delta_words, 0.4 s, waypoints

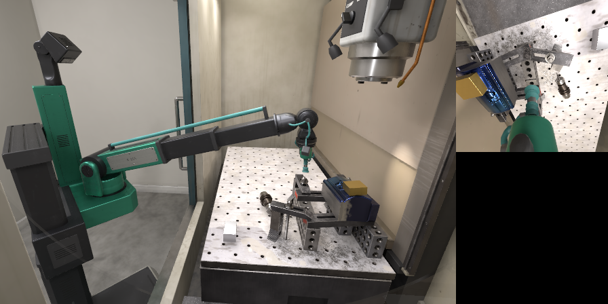R 286 354 756, 9 99 -6, -99 9 8, 40. Camera 1556, 0 35 94, 100 -1 0

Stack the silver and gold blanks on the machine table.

R right 162 up 4 near 9 tipnear 1 tipright 2
